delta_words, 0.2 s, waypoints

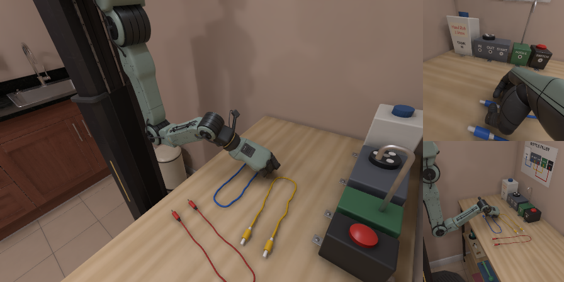R 147 507 568, 34 87 37, 73 0 -68, 6, tips 22 38 128, 24 75 130, 8 52 90, -14 48 80. Base. Camera 520, -5 56 83, 100 9 0

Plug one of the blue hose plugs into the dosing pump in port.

R right 4 down 10 away 4 tipaway 0 open 1t500500500i500500500m500500500r500500500 B500500500
